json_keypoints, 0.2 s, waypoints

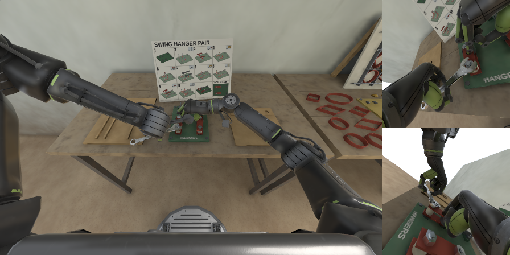R 491 44 43, 2 62 -79, 1 79 62, 0, tips 21 44 80, 17 51 125, 6 44 75, -10 40 66, -22 38 60. L 419 137 30, 1 13 -99, -94 -33 -5, 4, tips 18 -33 107, 18 -58 108, 7 -45 63, -10 -43 56, -22 -42 51. Base. Head 0 50. Camera 96 -1 463, 65 0 -76, 0 -100 0
{"right": {"points": [487.8, -30.3, 137.9, 490.5, 35.9, 37.3, 490.6, 51.6, 49.6], "thumb": [20.8, 43.8, 80.3], "index": [16.7, 50.8, 125.3], "middle": [6.3, 43.5, 74.7], "ring": [-9.9, 40.2, 66.0], "little": [-22.3, 38.3, 60.0]}, "left": {"points": [418.2, 121.6, 149.1, 407.9, 133.2, 29.5, 430.7, 141.3, 30.8], "thumb": [18.0, -32.6, 106.7], "index": [18.3, -58.3, 107.8], "middle": [6.6, -45.4, 62.8], "ring": [-9.8, -42.9, 55.9], "little": [-21.7, -41.8, 51.1]}, "base": [0.0, 0.0, 0.000], "head": [-0.001, 0.871]}

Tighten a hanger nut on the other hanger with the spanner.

{"right": {"points": [488.1, -26.5, 129.1, 490.6, 37.8, 27.3, 490.9, 53.7, 39.4], "thumb": [20.8, 43.9, 80.2], "index": [15.7, 52.5, 125.2], "middle": [6.2, 43.0, 75.1], "ring": [-10.0, 40.2, 65.8], "little": [-21.3, 38.8, 59.5]}, "left": {"points": [425.7, 123.5, 149.1, 417.5, 136.2, 29.6, 437.1, 142.3, 30.7], "thumb": [20.4, -55.8, 92.3], "index": [23.3, -36.6, 91.9], "middle": [6.6, -45.2, 63.2], "ring": [-9.9, -43.2, 55.7], "little": [-21.3, -41.8, 51.1]}, "base": [0.0, 0.0, -0.001]}
